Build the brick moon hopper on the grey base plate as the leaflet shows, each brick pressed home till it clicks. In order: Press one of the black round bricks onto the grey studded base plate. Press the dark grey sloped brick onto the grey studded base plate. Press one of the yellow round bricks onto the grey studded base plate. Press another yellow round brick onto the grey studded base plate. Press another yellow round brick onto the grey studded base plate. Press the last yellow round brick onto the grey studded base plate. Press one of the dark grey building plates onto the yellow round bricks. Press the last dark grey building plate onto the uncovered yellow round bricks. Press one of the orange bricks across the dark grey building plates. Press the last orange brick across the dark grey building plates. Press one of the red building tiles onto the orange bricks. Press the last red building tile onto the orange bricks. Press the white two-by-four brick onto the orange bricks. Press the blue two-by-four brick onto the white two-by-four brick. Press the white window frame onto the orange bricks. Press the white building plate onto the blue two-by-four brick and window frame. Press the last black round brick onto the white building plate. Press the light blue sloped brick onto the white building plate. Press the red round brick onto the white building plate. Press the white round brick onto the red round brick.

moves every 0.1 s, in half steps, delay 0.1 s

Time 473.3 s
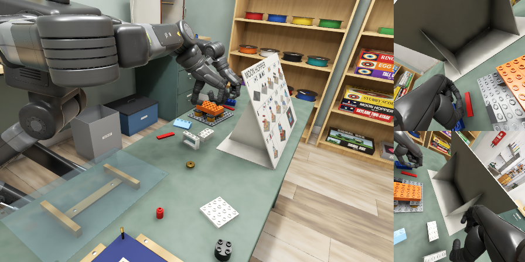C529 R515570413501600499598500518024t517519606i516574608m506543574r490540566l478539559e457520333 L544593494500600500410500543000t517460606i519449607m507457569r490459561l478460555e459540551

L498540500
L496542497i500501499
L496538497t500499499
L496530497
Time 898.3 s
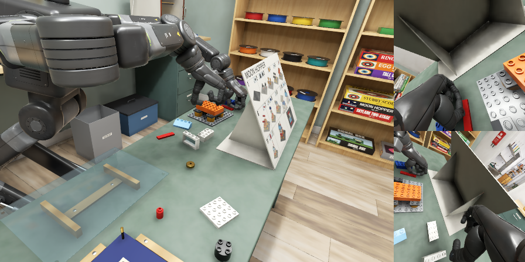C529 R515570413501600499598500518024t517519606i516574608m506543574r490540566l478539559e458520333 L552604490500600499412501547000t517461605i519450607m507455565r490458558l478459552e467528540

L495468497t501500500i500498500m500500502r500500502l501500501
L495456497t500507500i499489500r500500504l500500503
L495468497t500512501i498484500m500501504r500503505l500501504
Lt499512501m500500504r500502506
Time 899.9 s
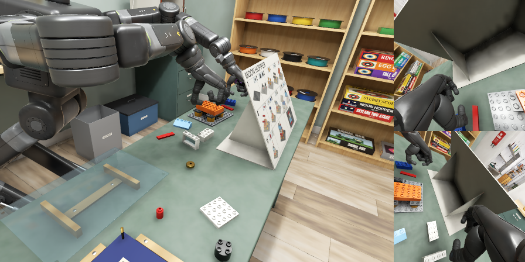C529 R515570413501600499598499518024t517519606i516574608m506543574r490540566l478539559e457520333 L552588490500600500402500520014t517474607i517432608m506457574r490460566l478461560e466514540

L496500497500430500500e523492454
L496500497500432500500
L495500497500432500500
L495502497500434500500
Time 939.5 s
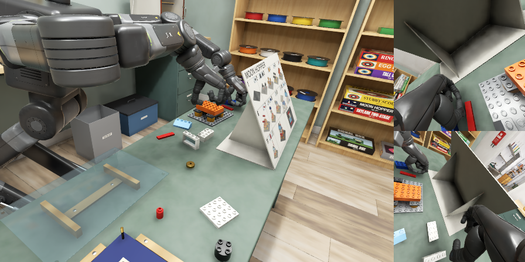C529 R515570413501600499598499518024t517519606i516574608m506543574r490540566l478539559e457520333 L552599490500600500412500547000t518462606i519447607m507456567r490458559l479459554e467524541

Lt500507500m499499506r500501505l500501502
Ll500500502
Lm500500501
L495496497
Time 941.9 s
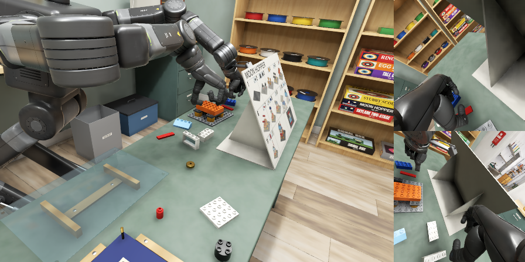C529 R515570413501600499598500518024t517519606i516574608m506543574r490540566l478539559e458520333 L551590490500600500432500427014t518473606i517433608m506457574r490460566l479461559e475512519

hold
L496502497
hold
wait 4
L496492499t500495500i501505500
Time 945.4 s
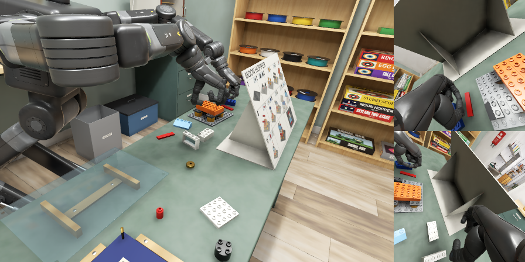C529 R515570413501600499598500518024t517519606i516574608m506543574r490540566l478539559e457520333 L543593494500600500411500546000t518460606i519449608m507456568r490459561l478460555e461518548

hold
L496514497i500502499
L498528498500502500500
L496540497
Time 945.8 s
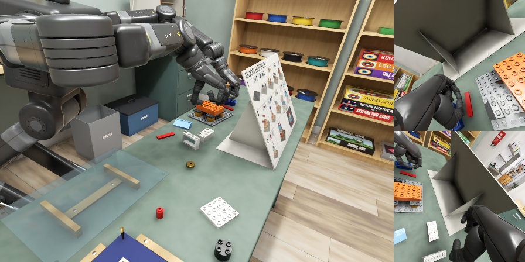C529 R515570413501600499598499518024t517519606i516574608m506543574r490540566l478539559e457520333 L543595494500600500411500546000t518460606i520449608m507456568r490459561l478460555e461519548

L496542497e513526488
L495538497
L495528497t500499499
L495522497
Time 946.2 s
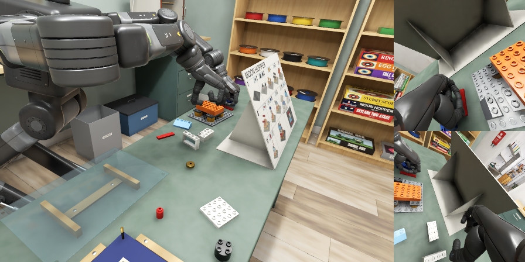C529 R515570413501600499598500518024t517519606i516574608m506543574r490540566l478539559e457520333 L544602494500600500412500547000t518460606i520449608m507456568r490459561l478460555e462522547

L495518495
L502512492
L508510489t500496498i500502499r500499499l501500499
L522510484m500500498r500499498l500500498
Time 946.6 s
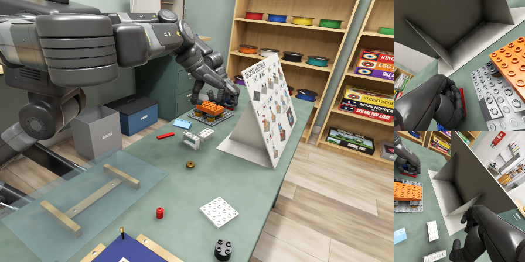C529 R515570413501600499598499518024t517519606i516574608m506543574r490540566l478539559e457520333 L544604493500600499412501547000t517461606i520450606m507456568r490459561l478460555e463524546

L533510480r500499498
L528510481t501495499i500503500m500500498r499499498
L517510485m500500498l500499499
L505508493r500500498
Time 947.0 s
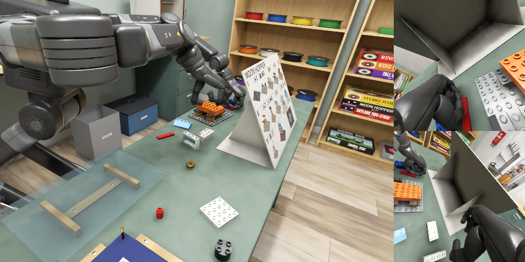C529 R515570413501600499598500518024t517519606i516574608m506543574r490540566l478539559e458520333 L551604490500600499412501547000t517461605i520450606m507456566r490458559l478459553e467526541

Lr500500499
L495498497
L493484496
L495468497t501500499i500498499m500500502r500500502l501501501
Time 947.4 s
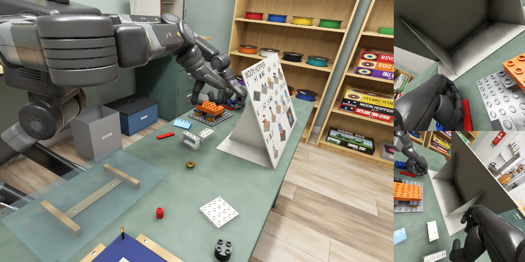C529 R515570413501600499598500518024t517519606i516574608m506543574r490540566l478539559e458520333 L552604490500600500412500547000t517461606i519450608m507456565r490458558l478459552e468527540

L495458497t500507500i499489500m500502504r500500504l500500503e500486500
L495468497t500512501i498484500m499500506r500501503l500501504
Lt500512501i498486501m500500504r500503504
Lm500499506r500502504
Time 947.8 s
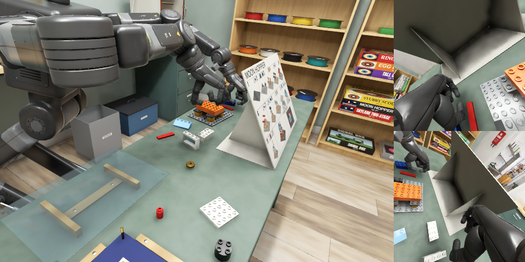C529 R515570413501600499598499518024t517519606i516574608m506543574r490540566l478539559e458520333 L552598490500600500412500547007t517469607i518437608m506457569r490459561l478459556e467522541

Lr500501504l500500502
Lr500500502
L495496497r500499502
L495490497l501500501
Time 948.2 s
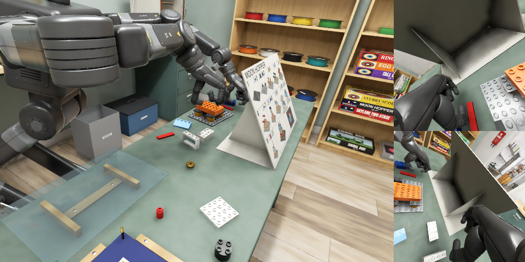C529 R515570413501600499598499518024t517519606i516574608m506543574r490540566l478539559e458520333 L552598490500600500412500547014t518474607i517433608m507456574r490460565l478460558e467522541

L496474497500494500500
L496456497500486500500l501501501
L495450497502472500500
L493462496502456500500
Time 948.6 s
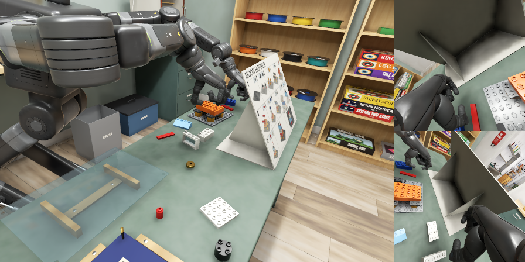C529 R515570413501600499598500518024t517519606i516574608m506543574r490540566l478539559e458520333 L552591490500600499409500541014t518474607i517433608m507456574r490459567l479460559e466519541

L493478496502444500500
L495490497500436500500e516492473
L496498497500432500500e518504469
L495502497500432500500
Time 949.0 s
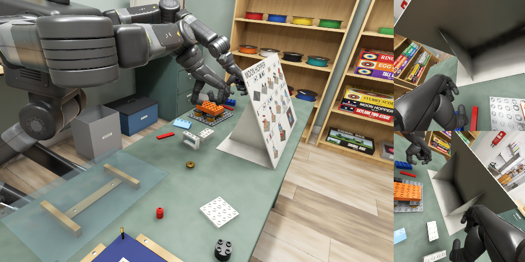C529 R515570413501600499598500517024t517519606i516574608m506543574r490540566l478539559e458520333 L551587490500600500400500503014t518474607i517433608m507456574r490460567l479461559e467512538

L495500497500432500500
L495500497500432500500
L496500497500432500500e525506444
L495502497502436500500
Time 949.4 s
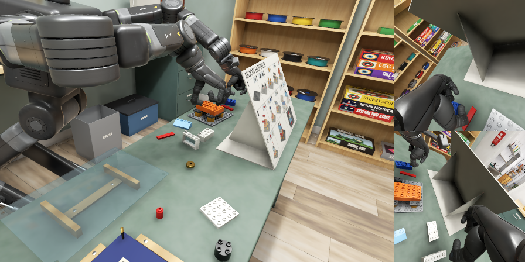C529 R515570413501600499598500518024t517519606i516574608m506543574r490540566l478539559e457520333 L551587490500600499410500457014t518474607i517433608m507456574r490460567l479461559e471511530

L495502497502446500500
L495504497500458500500
L496508499500474500500
L496516499
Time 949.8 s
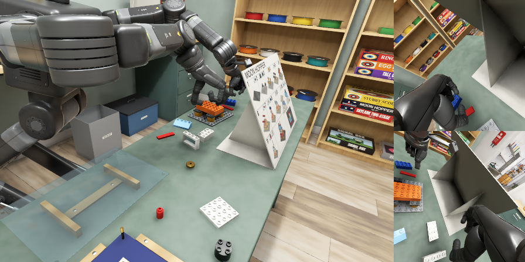C529 R515570413501600499598500518024t517519606i516574608m506543574r490540566l478539559e458520333 L551588490500600500430500429014t518474607i517433608m507456574r490460567l479461559e474512521

L498520500
L498518500
L496510497
L496504497
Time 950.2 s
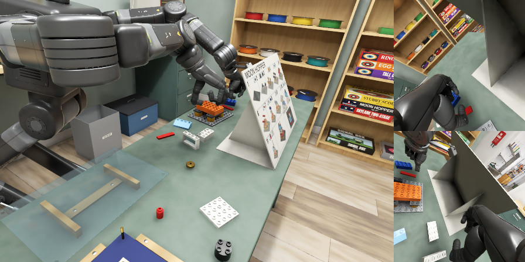C529 R515570413501600499598500518024t517519606i516574608m506543574r490540566l478539559e458520333 L551591490500600500432500427014t518474607i517433608m507456574r490460567l479461559e475514519

hold
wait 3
L496500497500498500500
hold
hold
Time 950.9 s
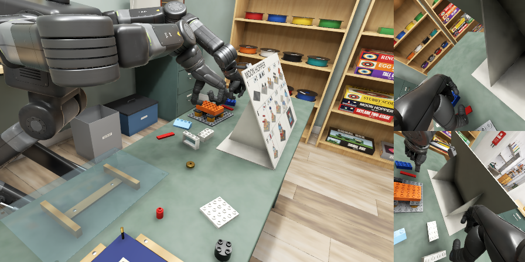C529 R515570413501600499598500518024t517519606i516574608m506543574r490540566l478539559e457520333 L551591490500600500432500427014t518474607i517433608m507456574r490460567l479461559e475514519

hold
L496494499t500497500i501503500
L496484499500502500500t500495500i501505500e500496498
L494464499500510498500i501505500
L492452498500520498500i500505500
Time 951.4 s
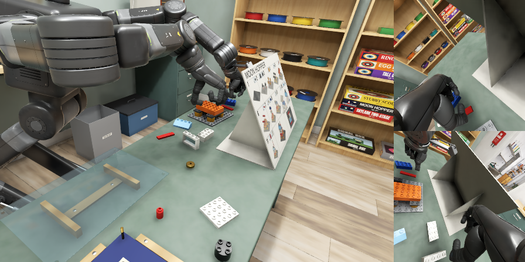C529 R515570413501600499598500518024t517519606i516574608m506543574r490540566l478539559e458520333 L551589490500600500431500427009t518470607i518436608m507456574r490460567l479461559e475513519

L489454502500536500500t500498500i500505500
L487468506500550500500i500505500
L485486505500562500500t500498500i501505500e473498562
L485496505500566500500t500497500i501505500e471506564
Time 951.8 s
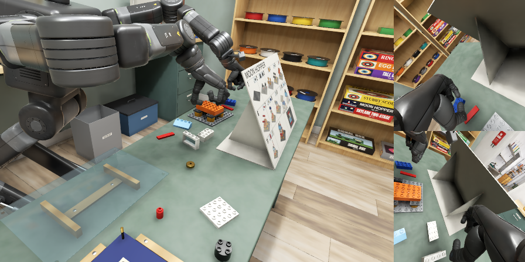C529 R515570413501600499598499518024t517519606i516574608m506543574r490540566l478539559e458520333 L549581491500600500414500449004t518468607i518442608m507456574r490460567l479461559e471508527

L485500505500568500500t500496500i501505500e474514558
L485500505500566500500t500496499i500505499e473518556
L483498505500568500500t500497499e474518550
L483500505500566500500t500497500
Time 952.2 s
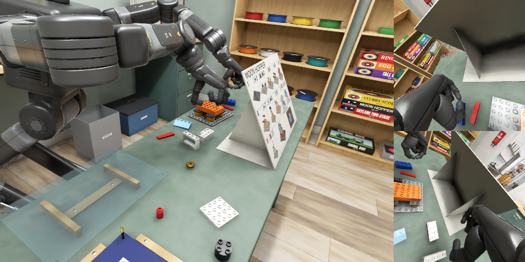C529 R515570413501600499598499518024t517519606i516574608m506543574r490540566l478539559e457520333 L547581492500600500400500494000t518463606i519448608m507456574r490460567l479461559e465508539

L483502505500564500500t500497500i500501500
L485504503498560500500t500496500
L487516502500548500500t500495500
L490528500500532500500t500499499i500502499r500500499
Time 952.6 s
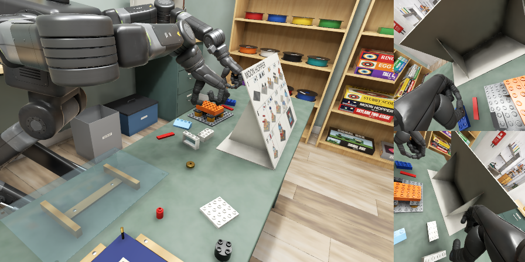C529 R515570413501600499598500518024t517519606i516574608m506543574r490540566l478539559e457520333 L544581493500600500407500536000t518461607i519448608m507456574r490460567l479461559e460512547

L490548498500518500500t500498498i501503498m500500497r500500497l500500498
L494558499e511532494
L494550499m500500497r500500497l500500497e512526492
L495532497m500500497r500500497
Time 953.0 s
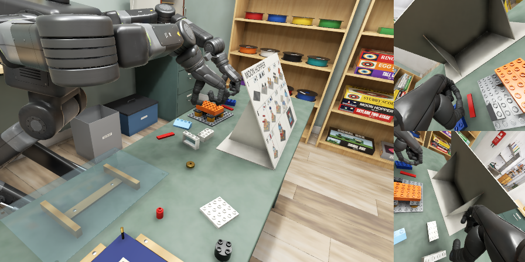C529 R515570413501600499598500518024t517519606i516574608m506543574r490540566l478539559e457520333 L543591494500600500411500546000t517460606i520449608m507456572r490460564l479461557e460517549

Lm500500497l500499498
Lr500499498
hold
hold
hold
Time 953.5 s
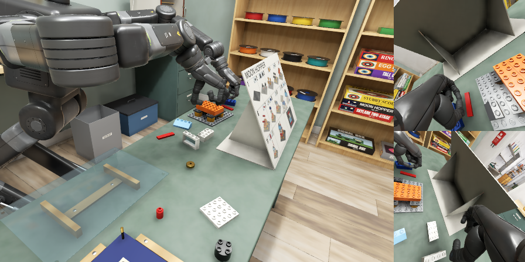C529 R515570413501600499598499518024t517519606i516574608m506543574r490540566l478539559e457520333 L543593494500600500411500546000t517460606i520449608m507456569r490459561l478460555e461519548

hold
Li500502499
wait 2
L498514498
L498530498500502500500
L496542497
L496544499
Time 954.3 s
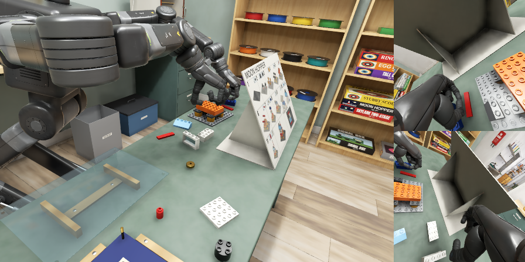C529 R515570413501600499598499518024t517519606i516574608m506543574r490540566l478539559e458520333 L544596494500600500411500546000t517460606i519449608m507456569r490459561l478460555e461520548

L495538497t500499499
L495528497
L495522497
L496518497
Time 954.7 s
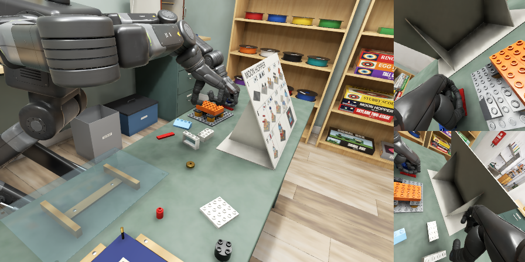C529 R515570413501600499598500518024t517519606i516574608m506543574r490540566l478539559e458520333 L544603494500600499412500547000t517461606i519449608m507456569r490459561l478460555e462524547

L498512498i500501499
L503512496502500500500t500497499i500501500
L516510493t501496499i501502500m500500498r500499498l501500499
L529510489m500500497l500500498
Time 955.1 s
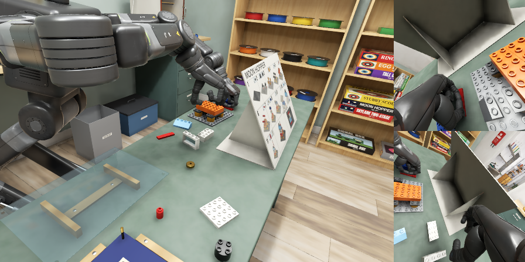C529 R515570413501600499598499518024t517519606i516574608m506543574r490540566l478539559e458520333 L545604494500600499412501547000t517461605i520450606m507456568r490459561l478460555e463525546

L535510489t501495499i500503500r500499498e526524462
L533510488r500500498l500499498
L522510490m500499499
L512502492i500503498
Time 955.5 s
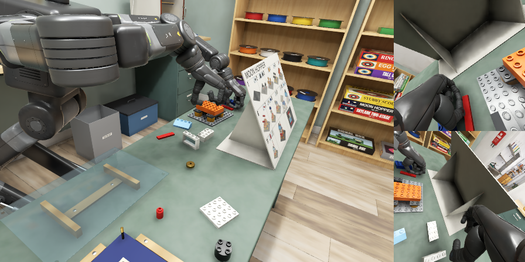C529 R515570413501600499598500518024t517519606i516574608m506543574r490540566l478539559e458520333 L552605492500600500412500547000t518461606i520450608m507456566r490458558l478459553e467527541

L501500496
L496498497
L495488497
L496476497
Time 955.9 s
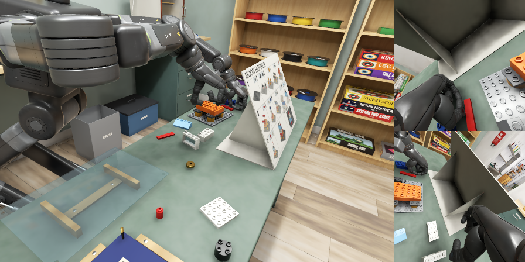C529 R515570413501600499598499518024t517519606i516574608m506543574r490540566l478539559e458520333 L554606492500600500412500547000t517460606i519450607m507455565r490458558l478459552e468528539

L496462497t500500499i500498499m500501502r500500502l501501501
L495458497t500507500i499489500m499499504r500501504l501502505
L495470495t500512501i498484500m500500505r500503505l500501503
Lt500512501i498486501r500503504l501502503
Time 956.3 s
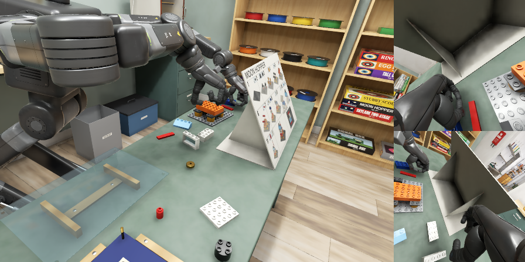C529 R515570413501600499598499518024t517519606i516574608m506543574r490540566l478539559e457520333 L554599492500600500412500547000t517462606i519446607m507456567r490459560l479460554e467525540

Lm500500503r500501503l500501503
Lm500501504
hold
L495496497r500499501l500500501
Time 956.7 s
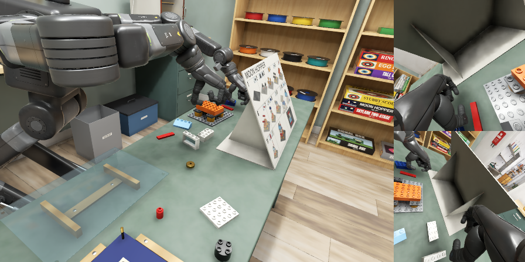C529 R515570413501600499598500518024t517519606i516574608m506543574r490540566l478539559e457520333 L554598491500600500412500547014t517473607i517432608m506455572r490461564l479461558e467525540

L495488497m500500501r500499501l500500501
L496474499500494500500r500499501
L496456499500486500500e501478496
L494452499500472500500e502460490
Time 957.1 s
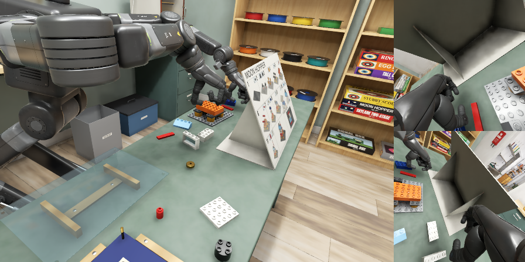C529 R515570413501600499598500518024t517519606i516574608m506543574r490540566l478539559e457520333 L554595491500600500411500546014t517474607i517432608m507456574r490460565l479461559e467524541

L493460495502456500500e506458481
L495476495502444500500
L495490497502436500500e513492474
L496498499500432500500e516504473
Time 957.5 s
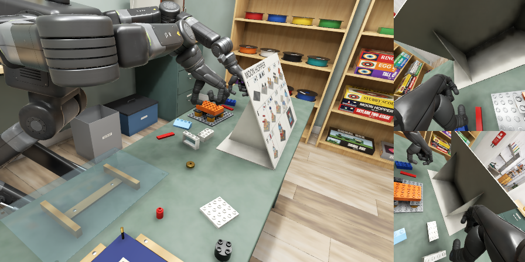C529 R515570413501600499598499518024t517519606i516574608m506543574r490540566l478539559e457520333 L554588491500600500402500520014t517474607i517432608m507456574r490460566l479461559e467514538

L495502497500432500500
L495502497500432500500
L495500497500432500500
L495500497500432500500e525506444
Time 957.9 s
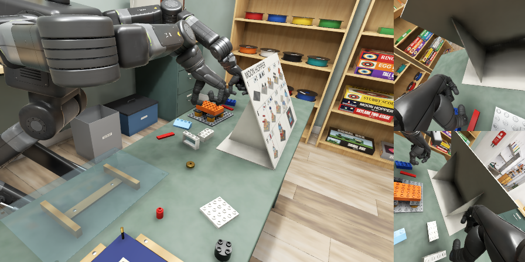C529 R515570413501600499598500518024t517519606i516574608m506543574r490540566l478539559e458520333 L553587492500600500403500474014t517474607i517432608m507456574r490460566l479461559e470512532

L495500497500436500500
L495502497502446500500
L496502497502460500500
L496510497500474500500
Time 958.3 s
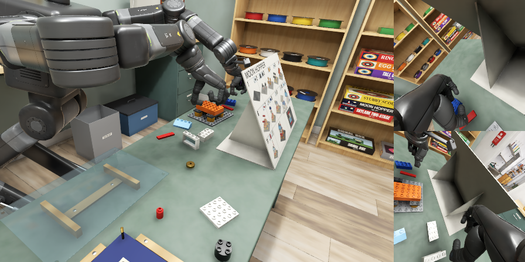C529 R515570413501600499598500518024t517519606i516574608m506543574r490540566l478539559e458520333 L553587491500600500424500435014t517474607i517432608m507456574r490460566l479461559e474512522

L496516499500488500500
L496520499
L496516499
L496512497
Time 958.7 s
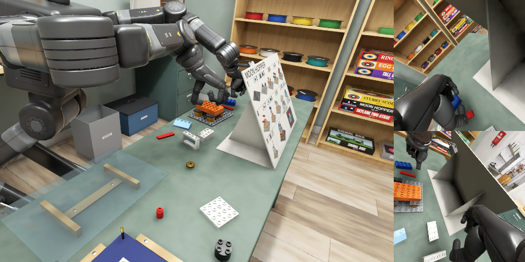C529 R515570413501600499598499518024t517519606i516574608m506543574r490540566l478539559e458520333 L553590492500600500432500427014t517474607i517432608m507456574r490460566l479461559e475515519

hold
hold
hold
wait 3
L496492499t500495500i501505500
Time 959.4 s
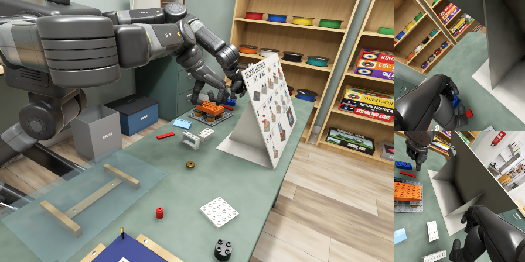C529 R515570413501600499598500518024t517519606i516574608m506543574r490540566l478539559e458520333 L553591491500600500432500427014t517474607i517432608m507456574r490460566l479461559e476515519

L496482499500502500500
L494464499500510500500i501505500e496488507
L492452498500520500500i500505500e488476520
L488452500500536498500t500499500i500505500
